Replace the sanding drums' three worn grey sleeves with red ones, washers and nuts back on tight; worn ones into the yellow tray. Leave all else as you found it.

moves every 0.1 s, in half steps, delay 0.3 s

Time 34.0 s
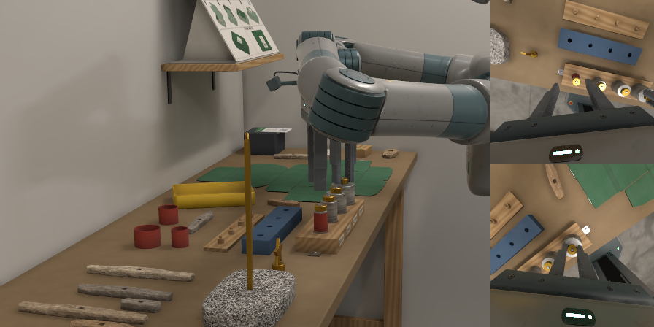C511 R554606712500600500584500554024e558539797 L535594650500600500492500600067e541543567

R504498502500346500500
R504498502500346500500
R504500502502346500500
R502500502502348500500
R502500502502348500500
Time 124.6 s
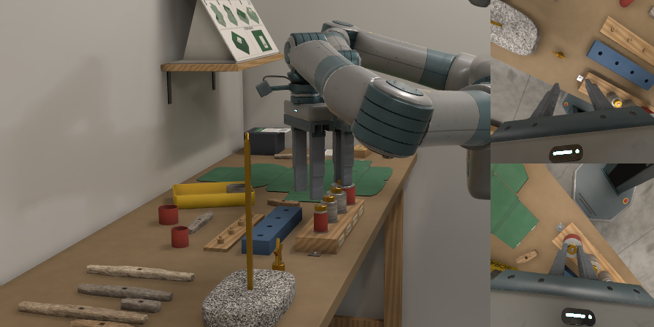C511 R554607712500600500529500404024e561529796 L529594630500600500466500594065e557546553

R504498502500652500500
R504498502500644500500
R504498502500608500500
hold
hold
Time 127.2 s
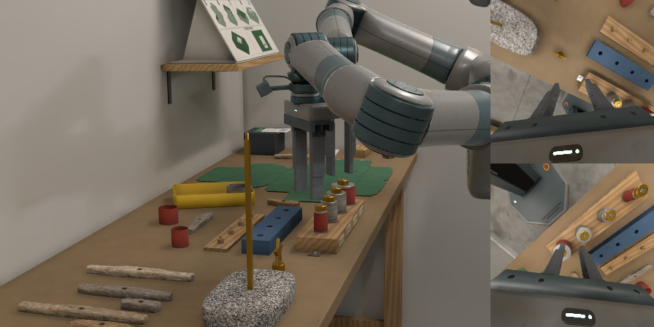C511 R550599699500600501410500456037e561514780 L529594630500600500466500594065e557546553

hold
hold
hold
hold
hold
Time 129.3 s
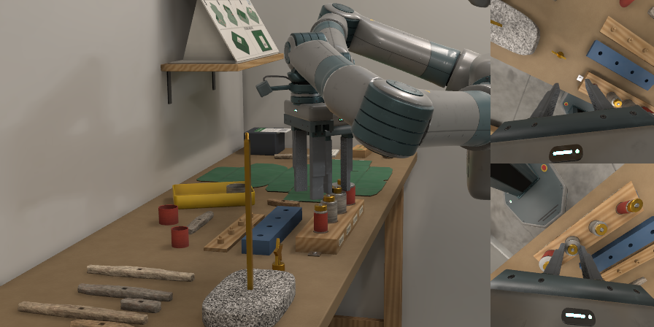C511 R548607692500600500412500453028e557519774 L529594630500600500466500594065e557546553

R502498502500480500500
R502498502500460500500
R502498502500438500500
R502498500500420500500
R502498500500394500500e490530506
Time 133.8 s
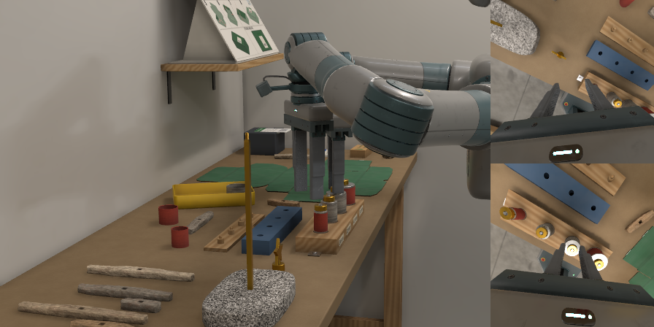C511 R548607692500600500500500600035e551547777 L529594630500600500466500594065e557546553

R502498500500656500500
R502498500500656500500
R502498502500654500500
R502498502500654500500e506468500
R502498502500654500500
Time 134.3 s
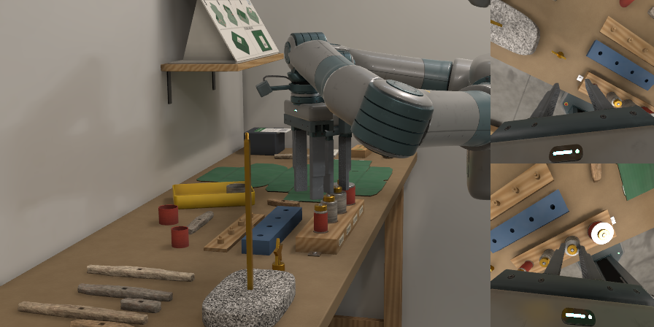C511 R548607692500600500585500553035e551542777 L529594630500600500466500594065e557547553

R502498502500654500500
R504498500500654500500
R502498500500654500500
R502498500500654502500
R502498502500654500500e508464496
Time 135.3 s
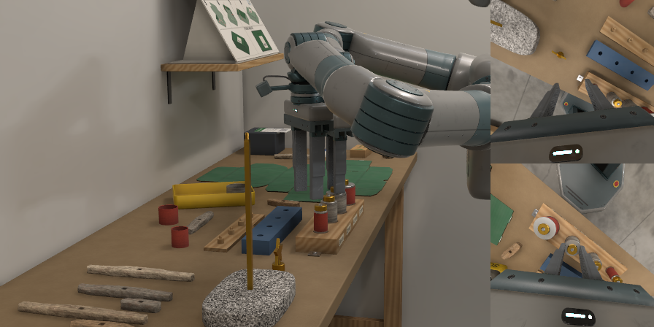C511 R548607692500600500501500400035e554528776 L529594630500600500466500594065e557546553

R502498500500654502500
R504498502500648502500
R502498502498610500500
R502498502498566500500
hold
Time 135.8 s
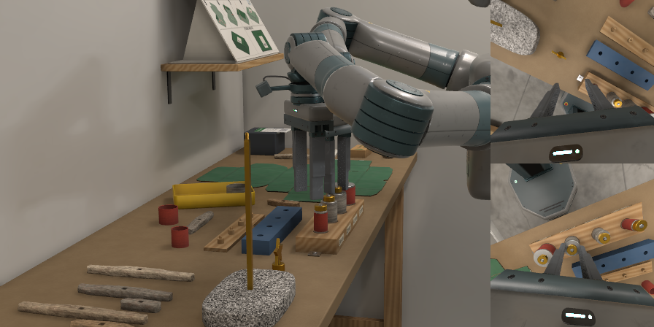C511 R548607692500600501416500445035e557519774 L529594630500600500466500594065e557546553

hold
hold
hold
R502498502500500500465
hold
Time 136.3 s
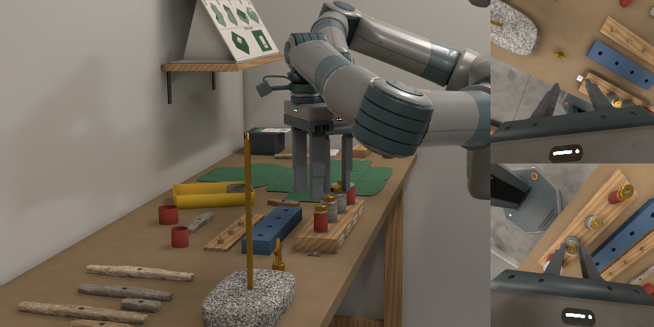C511 R548607692500600500404500471035e558517774 L529594630500600500466500594065e557546553

hold
hold
R502498502500492500500
R502498502500456500500
R502498502500412500500e490526504
R502498502500376502500
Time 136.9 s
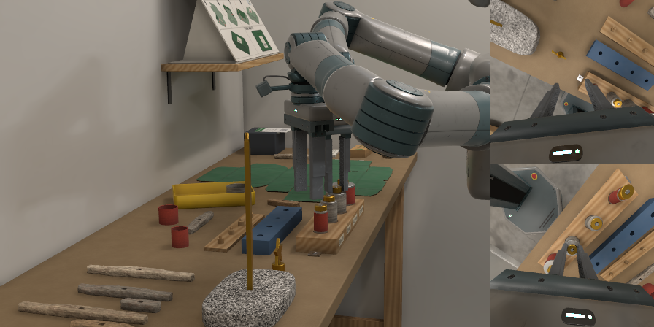C511 R548607692500600500404500471025e558517774 L529594630500600500466500594065e557546553

R502498502500358502500
R502498500500352502500
R502498500500348500500
R502498500500348500500e488542504
R502498502500348500500
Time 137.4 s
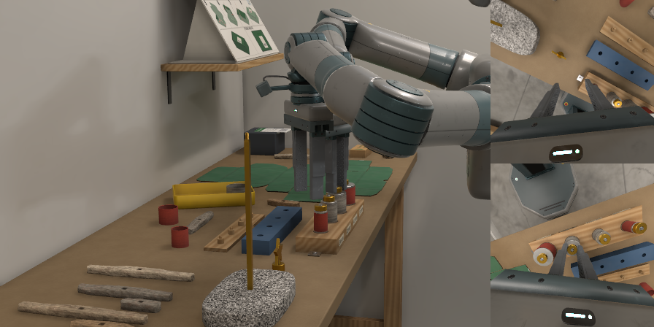C511 R548607692500600500447500415025e556524776 L529594630500600500466500594065e557546553

R502498502500348500500
R502498502500346500500
R502498502500346500500
R502498502500346500500e492532500
R502498502500348502500
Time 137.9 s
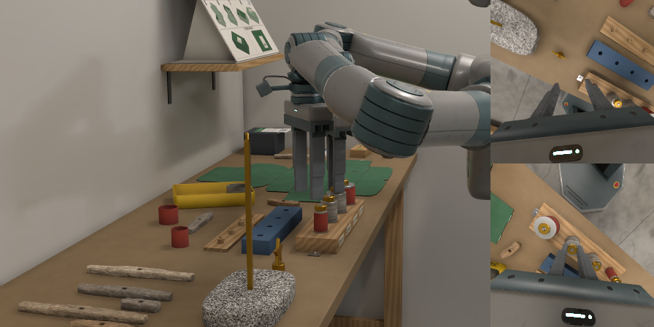C511 R548607692500600500542500409025e554532777 L529594630500600500466500594065e557546553

R502498500500348502500
R502498500500348502500
R502498500500346500500
R502498502500346500500
R502498502500346500500
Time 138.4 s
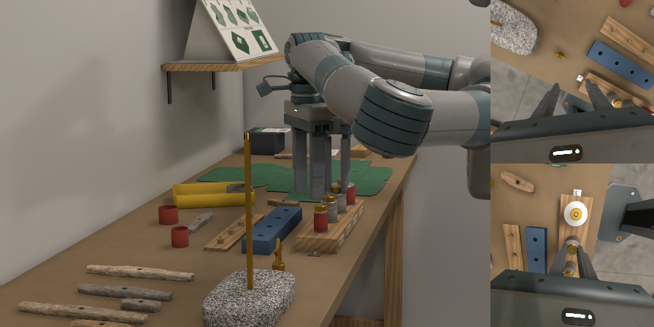C511 R548607692500600500597500477025e552537777 L529594630500600500466500594065e557546553

R502498502500348502500e496524500
R502498502500348502500
R502498502500348502500
R502498502500346500500
R502498502500346500500
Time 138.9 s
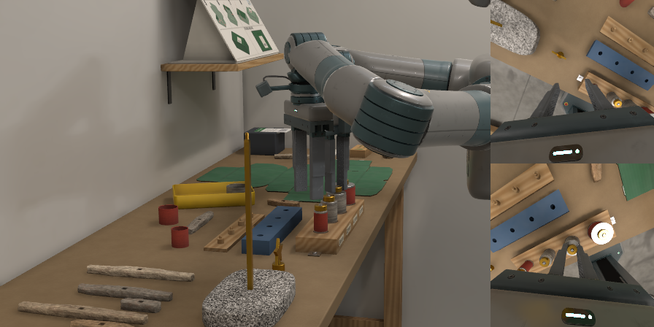C511 R548607692500600500572500569025e551543777 L529594630500600500466500594065e557546553

R502498502500346500500
R502498502500346500500
R502498502500348500500e498516498
R502498502500348500500
R502498502500354500500
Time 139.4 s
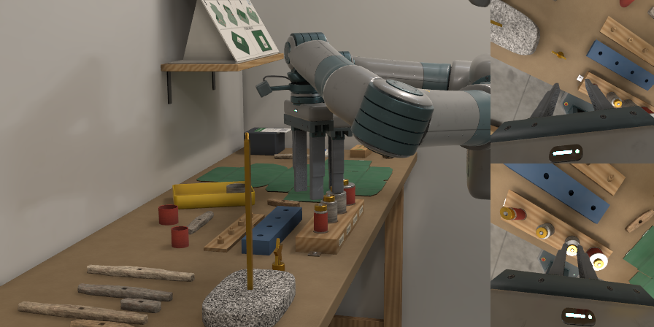C511 R548607692500600500471500596025e550548777 L529594630500600500466500594065e557546553

R502498502500386500500
R502498502500424500510
R502498502500460500500
hold
R504498500
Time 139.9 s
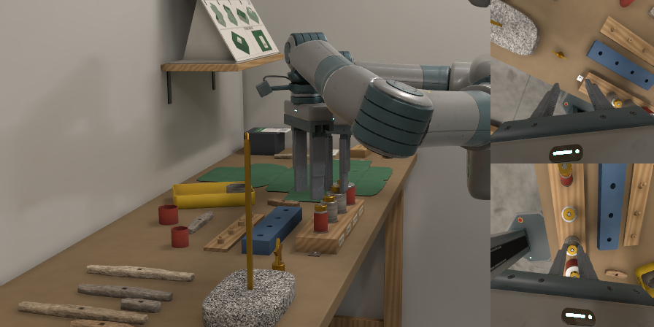C511 R548606692500600500410500544026e550551776 L529594630500600500466500594065e557546553

R504498500500506502500
R504498500500544502500
R502498502500588502500
R502498502500624500500
R502498502500644500500
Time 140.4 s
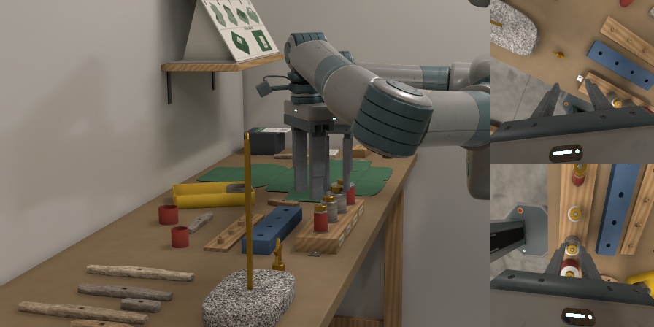C511 R548606692500600500407500538035e550551776 L529594630500600500466500594065e557546553

R502498500500650500500e502480502
R502500500500654500500
R502498500500654500500
R502498502500654500500
R502498502500654500500e504472504
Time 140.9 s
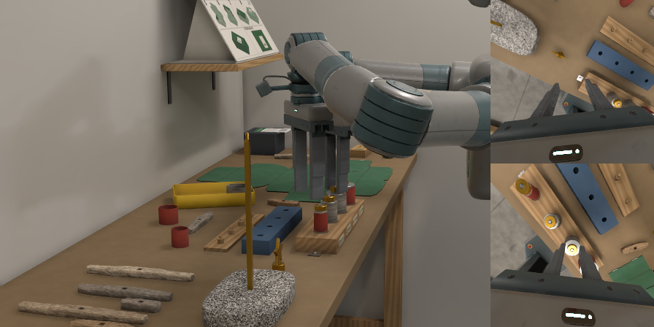C511 R548606692500600500470500595035e550548776 L529594630500600500466500594065e557547553

R504498502500654500500
R504498500500654502500
R504498500500654502500
R502498500500654500500
R502498502500654500500
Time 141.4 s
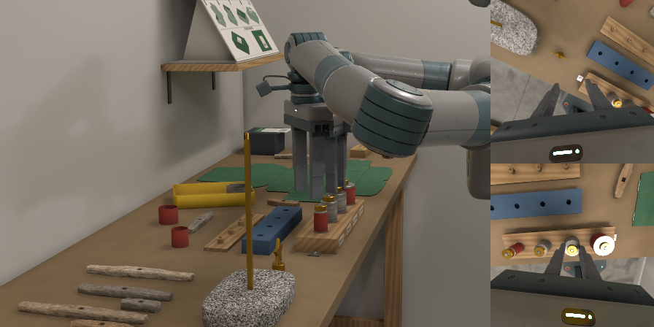C511 R548606692500600500565500576035e551543777 L529594630500600500466500594065e557546553

R502498502500654500500
R502498502500654500500e506470500
R502498502500654500500
R502498500500654500500
R502498500500654500500
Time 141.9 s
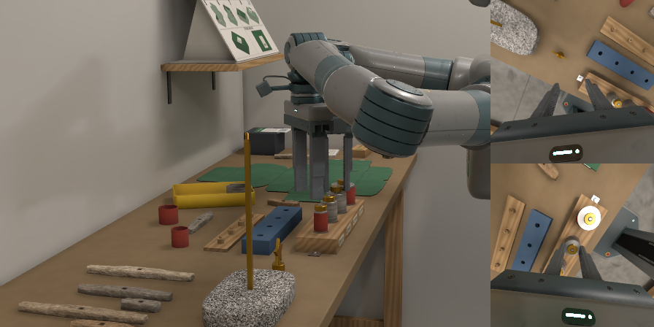C511 R548607692500600500600500496035e552539777 L529594630500600500466500594065e557546553

R502498500500654502500
R504498500500654502500e508462496
R504498502500654500500
R504498502498654500500
R502498502498654500500e512460494
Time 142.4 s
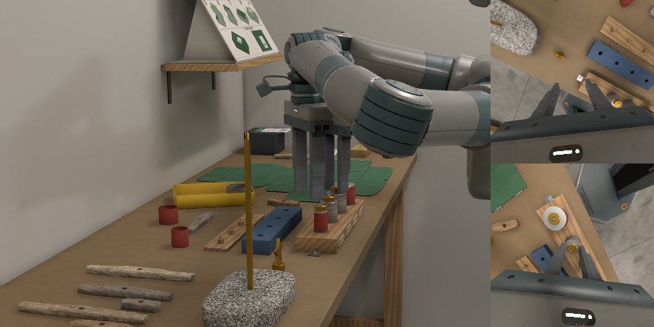C511 R548607692500600500550500413035e553533777 L529594630500600500466500594065e557546553

R502498502500654500500
R502498500500654500500
R502498500500654500500
R502498502500646500500
R502498502500608502500
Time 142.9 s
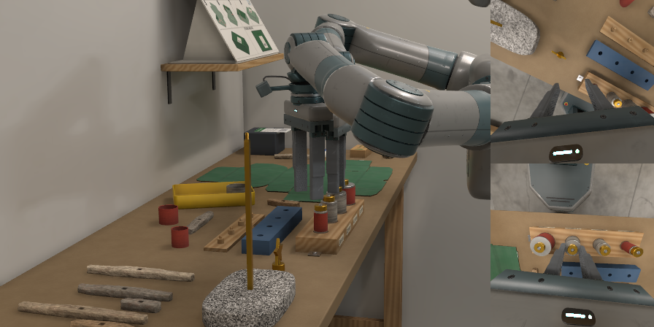C511 R548607692500600500445500417035e556523775 L529594630500600500466500594065e557546553

R502498502500566502500
hold
hold
hold
hold
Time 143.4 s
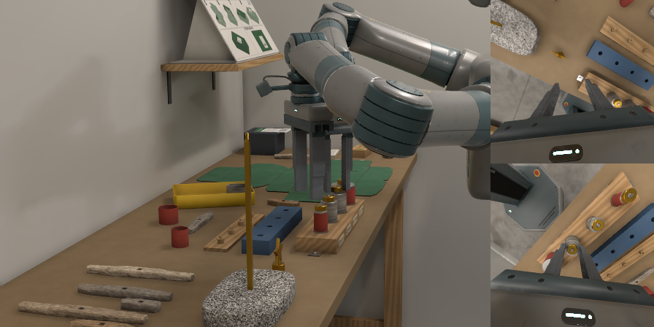C511 R548607692500600501405500468035e557518774 L529594630500600500466500594065e557546553

R502498500498500500465
hold
hold
hold
R502498502500492500500
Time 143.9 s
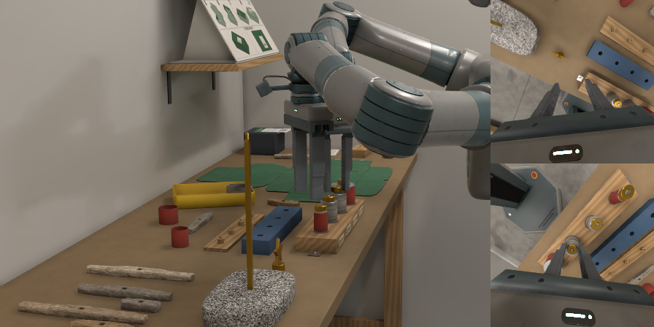C511 R548607692500600500404500471024e558518774 L529594630500600500466500594065e557546553

R502498502500454500500e496510502
R502498502500412500500
R502498502500376500500
R502498502500358500500
R502498502500350500500
R502498500500348500500
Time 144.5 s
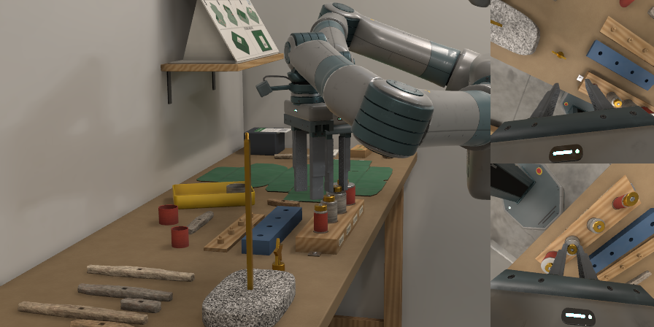C511 R548607692500600500411500455024e557519775 L529594630500600500466500594065e557546553

R504498500500348500500e488542504
R504498500500348500500
R504498502500348500500
R502498502500346500500
R502498502500346500500
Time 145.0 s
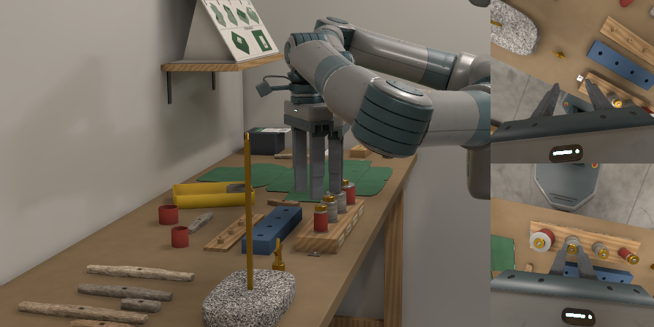C511 R548606692500600500495500400024e554529777 L529594630500600500466500594065e557546553

R502498502500346500500e492534500
R502498502500348500500
R502498502502348500500
R502498502502348500500
R502498502500346502500
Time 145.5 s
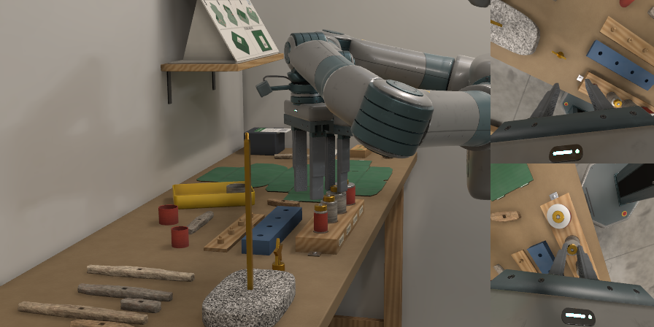C511 R548606692500600500582500442024e553536777 L529594630500600500466500594065e557546553

R502498502500346502500
R502498502500346502500e496524500
R502498502500348500500
R502498502500348500500
R502498502500348500500
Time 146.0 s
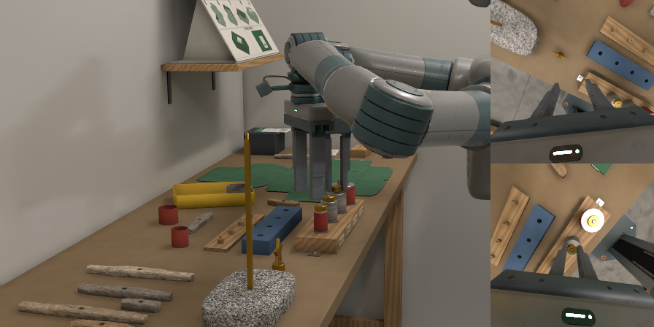C511 R548606692500600500596500528024e552541777 L529594630500600500466500594065e557546553

R502498502500346502500
R502498502500346502500
R502498502500346502500
R502498502500348500500e498518498
R502498502500348500500
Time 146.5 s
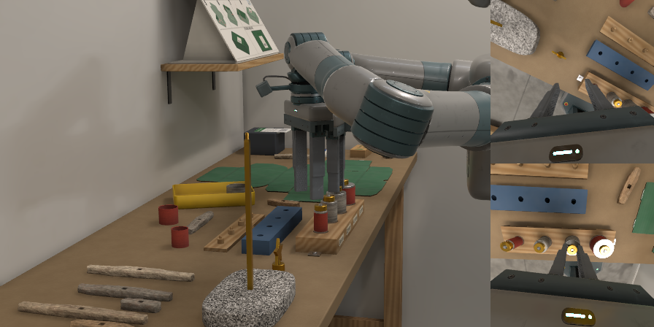C511 R548606692500600500529500596024e551546777 L529594630500600500466500594065e557547553

R502498502500348500500
R502498502500354500500
R502498502500384500500
R502498502500424500511
R502498502500460500500
